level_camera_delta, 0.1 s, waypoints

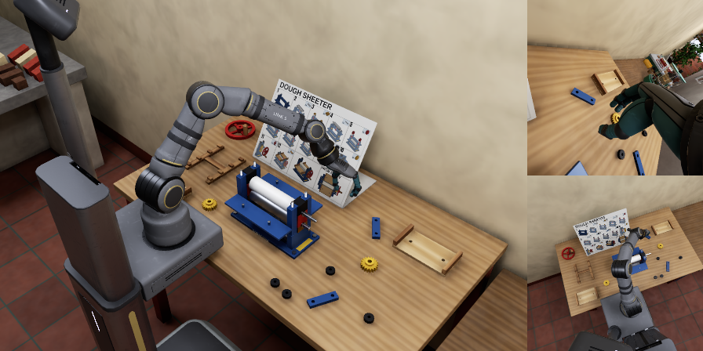R 207 1046 1195, 0 100 0, 90 0 -44, 36, tips 13 15 105, 18 64 105, 4 64 105. Base. Camera 2015, -2 64 77, 100 3 0

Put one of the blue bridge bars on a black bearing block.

R575576495500474500499t500500500i500500500m500500500 B500500500
